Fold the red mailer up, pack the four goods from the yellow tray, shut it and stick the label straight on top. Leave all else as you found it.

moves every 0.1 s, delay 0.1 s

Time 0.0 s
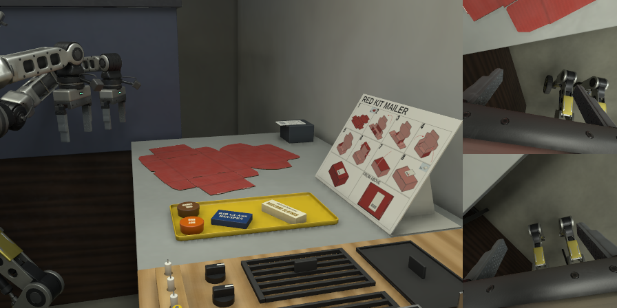C516 R397569533500600500484500401110e361527472 L399582621500600500483500401110e339536660

hold
R500498500 L500498500
R500494500e500494500 L500494500e500494500
R500489500e500488500 L500489500e500488500
R500484500e500483500 L500484500e500483500
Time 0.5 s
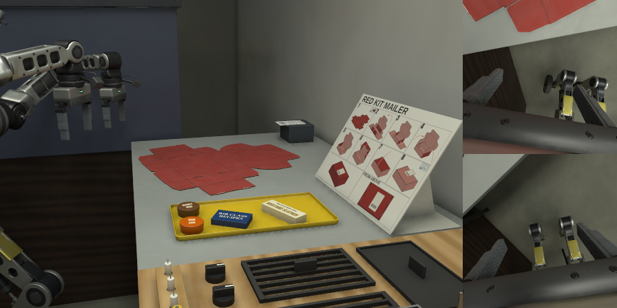C516 R397567533500600500483500401110e361526472 L399580621500600500483500401110e339535660

R500479500e500481500 L500479500e500480500
R500474500e500478501 L500474500e500477499
R500476500e500478501 L500475500e500477499
R500477500e499478501 L500477500e500478500
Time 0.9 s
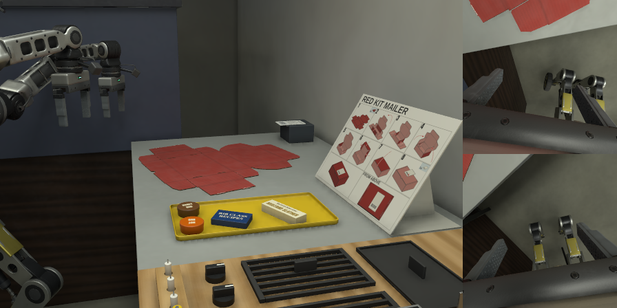C516 R397558533500600500484500401110e361517472 L399570621500600500483500401110e339526660

R500480500e500479500 L500480500e500480500
R500480500e500480500 L500481500e500480500
R500480500e500480500 L500480500e500480500
R500480500e500480500 L500480500e500480500
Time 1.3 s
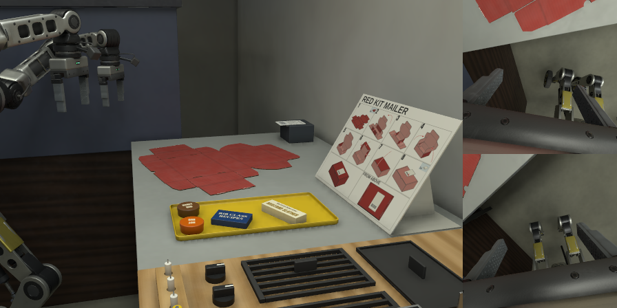C516 R397549533500600500483500401110e360508472 L399561621500600500483500401110e339517660

R500480500e500480500 L500480500e500480500
R500481500e500480500 L500481500e500480500
R500480500e500480500 L500480500e500480500
R500480500e500480500 L500480500e500480500
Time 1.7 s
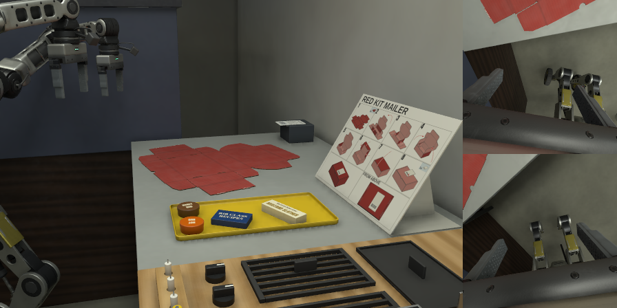C516 R397540533500600500484500401110e360499472 L399552621500600500483500401110e339508660

R500480500e500480500 L500480500e500480500
R500481500e500480500 L500481500e500480500
R500481500e500480500 L500481500e500481500
R500481500e500481500 L500481500e500481500
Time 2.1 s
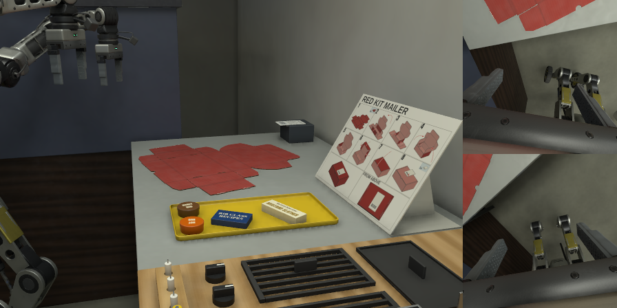C516 R397531533500600500484500401110e360491472 L399544621500600500483500401110e339500660

R500481500e500481500 L500481500e500481500
R500481500e500481499 L500482500e500481500
R500483500e501481499 L500483500e500482501
R500487500e501483498 L500487500e500484502
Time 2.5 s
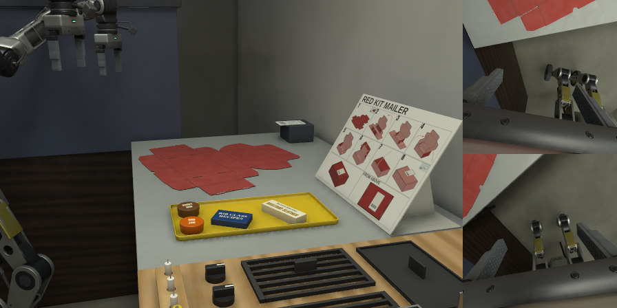C516 R397523533500600500484500401110e360482472 L399535621500600500483500401110e339491660

R500493500e501489499 L500492500e500489501
hold
hold
hold
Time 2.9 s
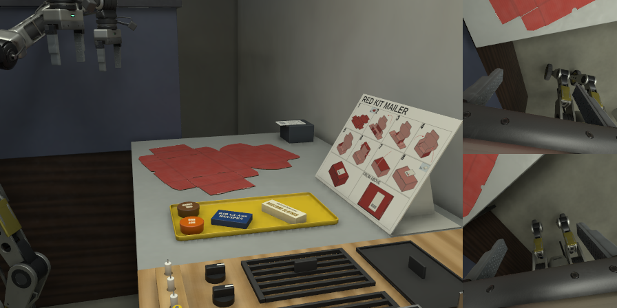C516 R397521533500600500484500401110e361477471 L399533621500600500483500401110e339487660

hold
R500499500
B502500502
B512500508
B526500517
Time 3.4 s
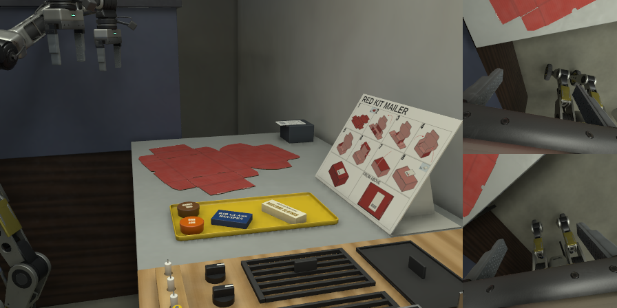C516 R397520533500600500484500401110e361477472 L399532621500600500484500401110e339487660

B541501527
B551502535
L501501501 B557502539
R500500501 B557502539
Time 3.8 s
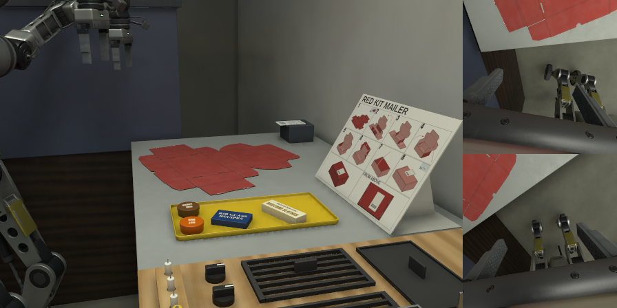C516 R416520540500600500493500400110e382477474 L410533627500600500492500400110e346487661

B553502536
B544501530
B532501522
B517500512
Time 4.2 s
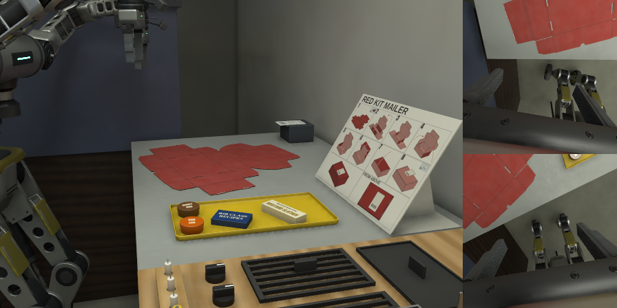C516 R438521550500600500503500400110e411477482 L423533636500600500503500400110e355487663

B508500508
L498499499 B511500518
B523501535
L502501502 B535502551
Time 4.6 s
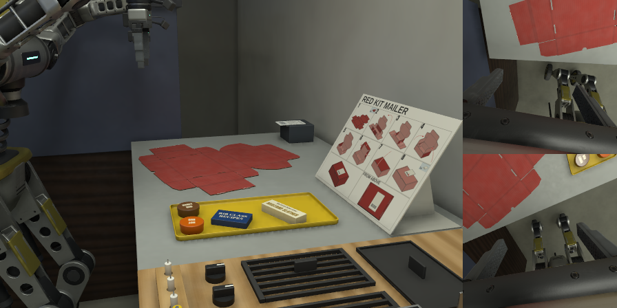C516 R442520554500600500508500400110e420477485 L423532640500600500507500400110e357487664

R503501502 B542502560
B543502562
L499500500 B539502558
B531502547
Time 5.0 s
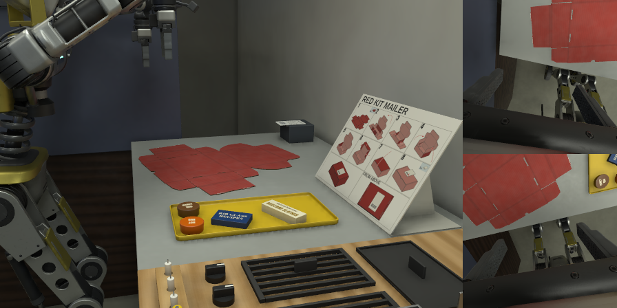C516 R456520575500600500525500403110e444477502 L422533656500600500525500403110e352487667

B520501530
L499499499 B508500512
R499499497 L500498498
L500499498
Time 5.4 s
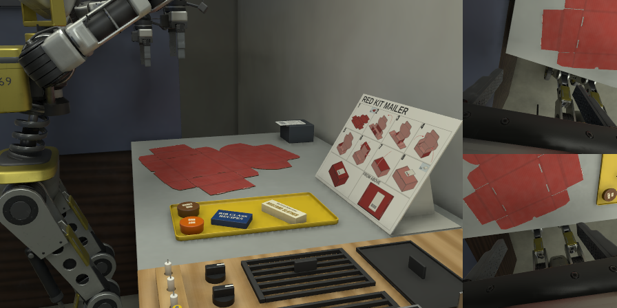C516 R460520585500600500532500405110e457477514 L420533662500600500532500405110e349487669

hold
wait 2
R500500500
hold
hold
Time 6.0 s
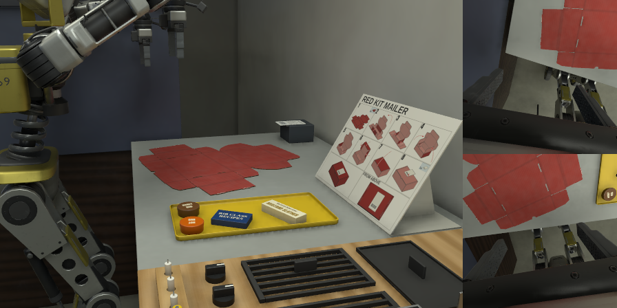C516 R460520584500600500532500405110e457477513 L420533662500600500532500405110e349487669

hold
L500501502500499500500
L499502507499497499500
L499505513498495497500
L498508519498492496500e489514504
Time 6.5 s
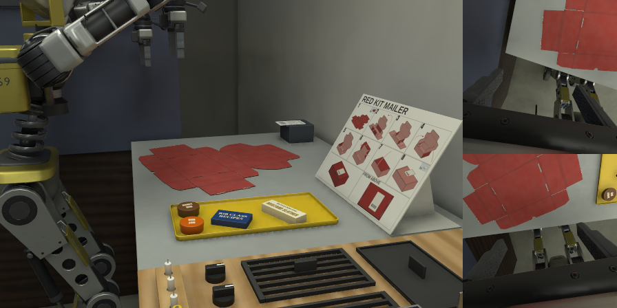C516 R460520584500600500532500405110e457477513 L420533664501600499535499406110e348488669

L498512524497490495500e488517504
L498517528497488494500e487524505
L498524530496487494500e488531506
L499530530495487494500e491535506
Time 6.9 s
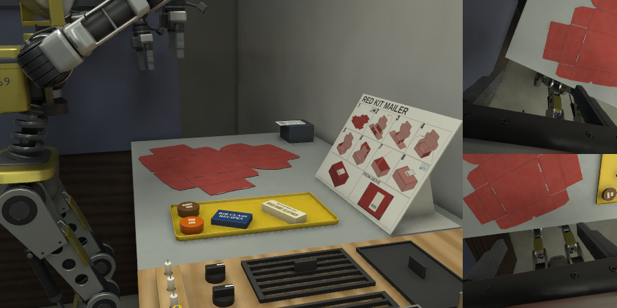C516 R460520584500600500532500405110e457477513 L419540675510599495549491413110e343496671

L501537527494487495500e496539506
L505544523493488496500e500542506
L512549517493490497500e507545505
L518552509494492498500e515545503
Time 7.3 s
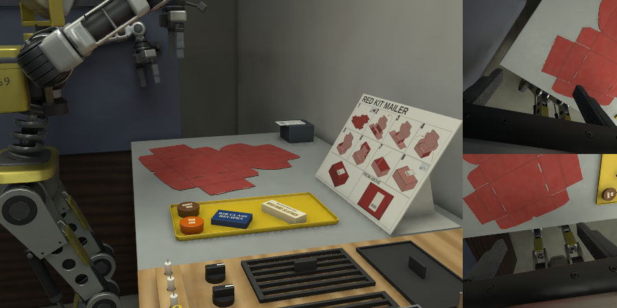C516 R460520584500600500532500405110e457477513 L420557686518598488563479425110e341513673

L525554500495494499500e521543501
L532555493496498499500e528542499
L538550485497501500500e534536497
L542544477499503501500e539530495
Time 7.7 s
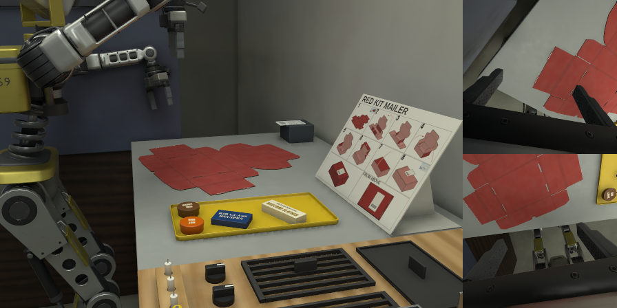C516 R460520584500600500532500405110e457477513 L432580685521596482567473431110e350532674

L545537473502504501500e541524493
L546530472504506500500e542518491
L544522472506508500500e542512490
L541516473507508500500e540506490
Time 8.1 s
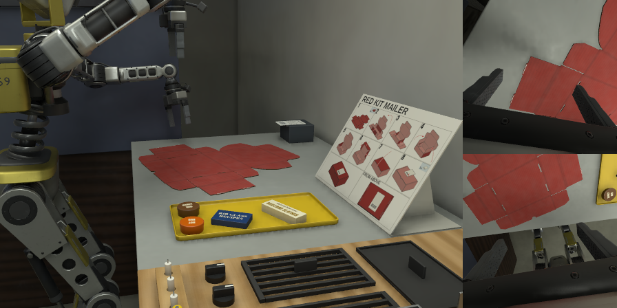C516 R460520584500600500532500405110e457477513 L451595673518597483562476425110e368543671

L538511475508508499500e536502490
L533506479508507499500e531500490
L527502482507506499500e526498491
L522500486506505499500e520497493
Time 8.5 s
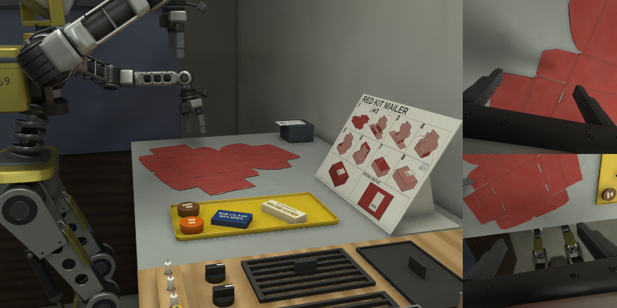C516 R460520584500600500532500405110e457477513 L467599663516598493553485416110e384545667

L516500491505504499500e514497495
L509500495
L503499498
hold
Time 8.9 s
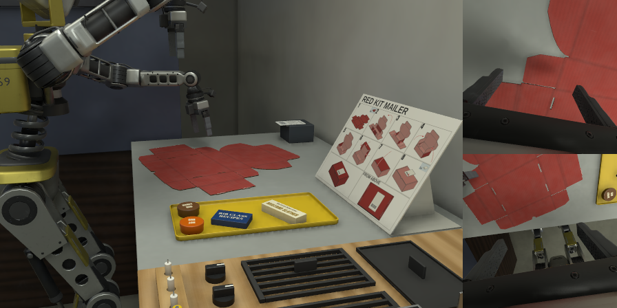C516 R460520584500600500532500405110e457477513 L473599660517599498548490413110e391544664

hold
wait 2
R499501502501501501500
R497502505503503502500
R496503508504504504500
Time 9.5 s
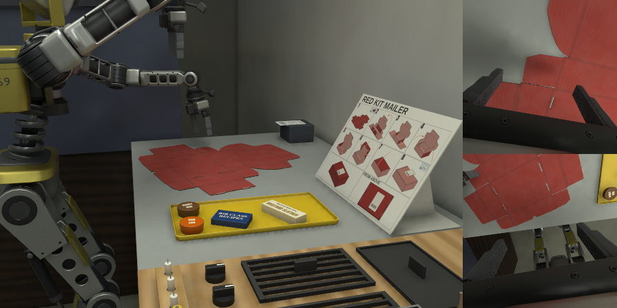C516 R459521585499600501531502405110e457478513 L473599660517599497548489413110e391544664

R493504512506506506500
R491505517508509508500e502503499
R489505520510511510500e503503499
R488504523511513512500e504507499
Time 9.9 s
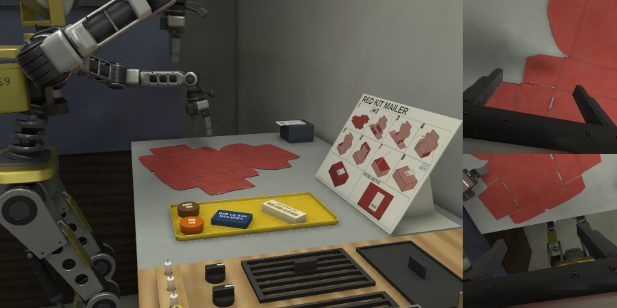C516 R456522591490599512520514403110e458479513 L473599660517599497549489413110e391544664

R487503526512516515500e506510499
R486501530513519518500e506510499
R485497532513521521500e506511498
R487494533513523523500e507512498
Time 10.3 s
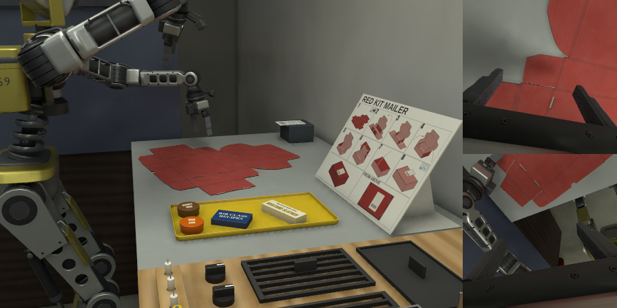C516 R450523603473590534489532406110e460483513 L473599660517599497548489413110e391544664

R490490535513525527500e507513498
R494486536513527530500e508516498
R499483536512529534500e507515498
R505480534511530537500
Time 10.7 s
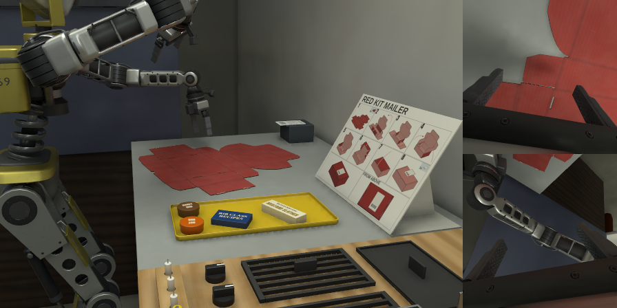C516 R446518618458566562442532426110e463488512 L473599660517599497549489413110e391544664

R513478532509531541500
R523478529509531544500
R533480525509532546500
R542484520508532548500
